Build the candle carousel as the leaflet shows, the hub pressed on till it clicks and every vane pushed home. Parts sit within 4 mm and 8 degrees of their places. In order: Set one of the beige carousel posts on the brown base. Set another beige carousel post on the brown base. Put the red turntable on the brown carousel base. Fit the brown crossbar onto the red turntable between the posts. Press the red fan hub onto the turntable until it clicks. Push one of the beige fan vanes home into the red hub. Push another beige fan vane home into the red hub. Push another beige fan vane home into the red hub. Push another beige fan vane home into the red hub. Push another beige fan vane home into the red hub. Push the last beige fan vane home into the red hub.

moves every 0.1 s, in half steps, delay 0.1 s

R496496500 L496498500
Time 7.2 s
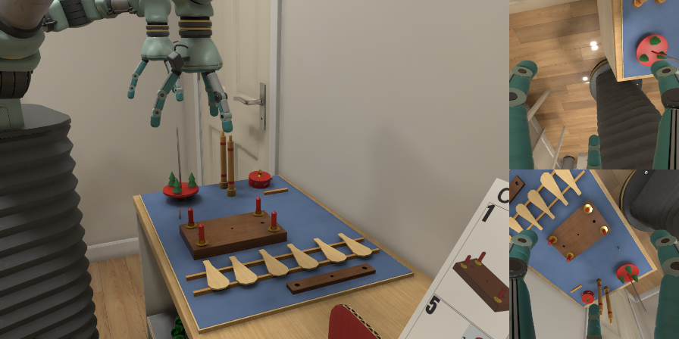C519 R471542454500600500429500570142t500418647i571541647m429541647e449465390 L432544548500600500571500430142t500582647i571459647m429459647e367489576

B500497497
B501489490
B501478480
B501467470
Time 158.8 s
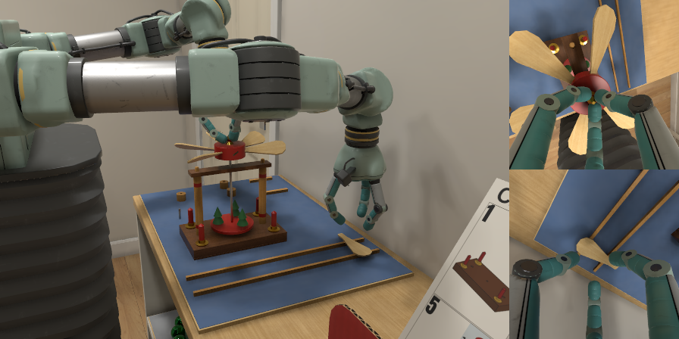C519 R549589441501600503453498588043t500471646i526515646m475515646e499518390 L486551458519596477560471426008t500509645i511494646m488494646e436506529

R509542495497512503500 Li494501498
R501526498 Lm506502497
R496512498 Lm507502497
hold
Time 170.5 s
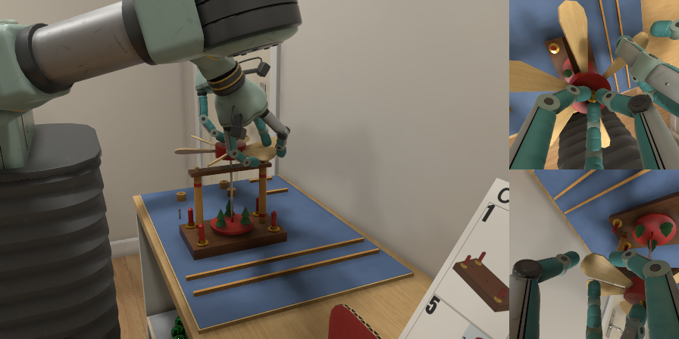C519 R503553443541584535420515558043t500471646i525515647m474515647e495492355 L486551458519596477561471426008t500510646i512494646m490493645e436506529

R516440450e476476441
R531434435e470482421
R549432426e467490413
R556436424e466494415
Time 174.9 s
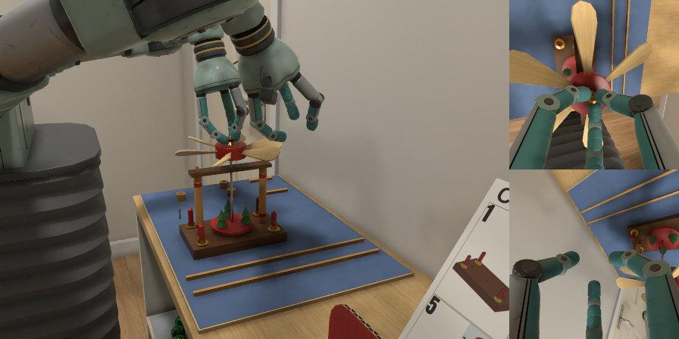C519 R515537424541584535420515558043t500470646i525515647m474515647e486487334 L486551457523596483576471442010t500511646i512494647m487494646e437505527

Lt500503500i504498500m496498500
Lt500504500i503498500
R497496501 Lt500504501i501499500m499499500
Li500499500
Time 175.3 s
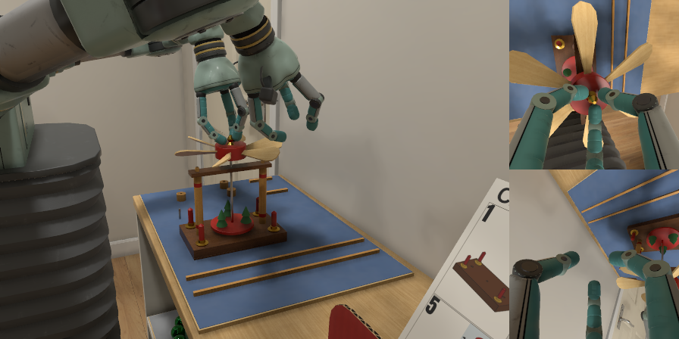C519 R515537424541584535420515558043t500470646i525515647m474515647e486487334 L486551457523596483576471442019t500516646i516492646m484492646e437505527

Lt500502501
hold
Lt500501500
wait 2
L497492501
L497484501
L494470504
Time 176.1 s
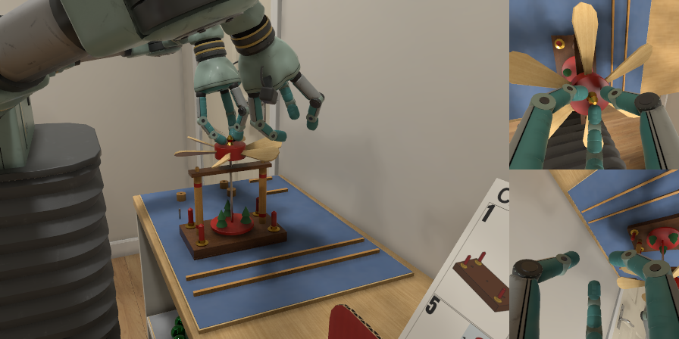C519 R515537424541584535420515558043t500470646i525515647m474515647e486487334 L486550457523596483576471442020t500518646i515491646m484492646e437505527

L490458507
L480446520
L469438534
L455432556
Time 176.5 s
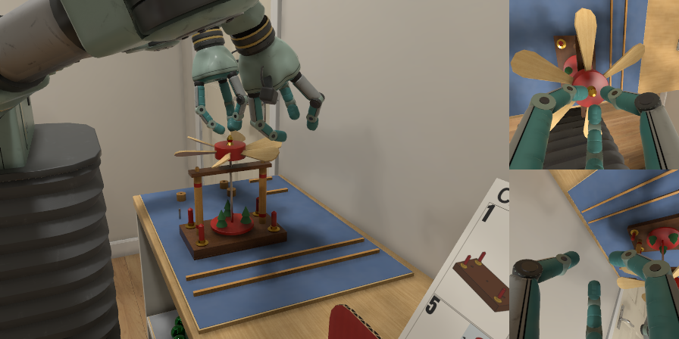C519 R515537424541584535420515558043t500470646i525515647m474515647e486487334 L484543459524596483576471442020t500518646i515491646m484492646e435500529

L442430570
L436430579
L438436575
L448446562
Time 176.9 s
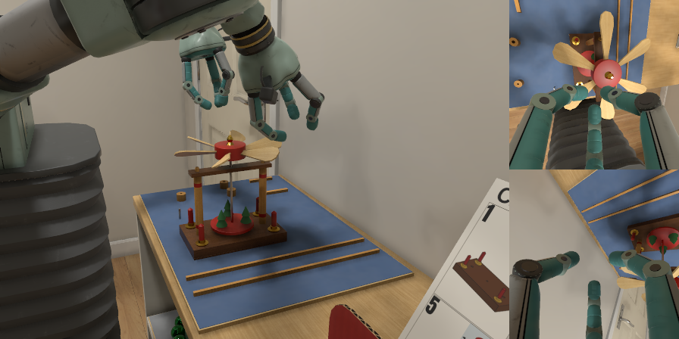C519 R515537424541584535420515558043t500470646i525515647m474515647e486487334 L476533471524596483576471442020t500518646i515491646m484492646e425494538

L460460545
L477476527
hold
L494494504
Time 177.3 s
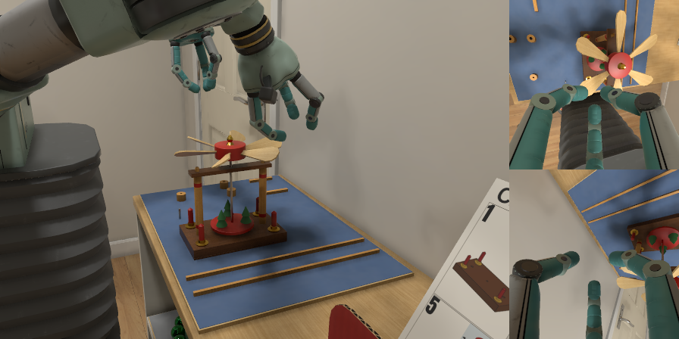C519 R515537424541584535420515558043t500470646i525515647m474515647e486487334 L471528476524596483576471442020t500518646i515491646m484492646e419492542

hold
hold
hold
hold
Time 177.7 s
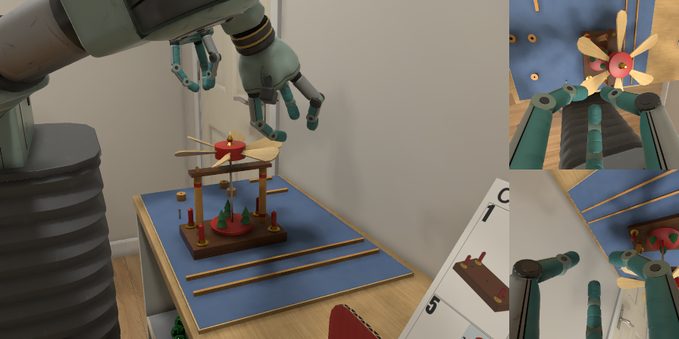C519 R515537424541584535420515558043t500470646i525515647m474515647e486487334 L471528476523596483576471442020t500518646i515491646m484492646e419492542

hold
hold
hold
hold
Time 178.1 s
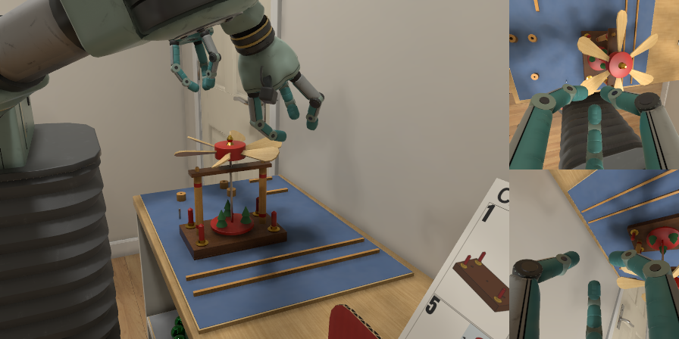C519 R515537424541584535420515558043t500470646i525515647m474515647e486487334 L471528476523596483576471442020t500518646i515491646m484492646e419492542

done
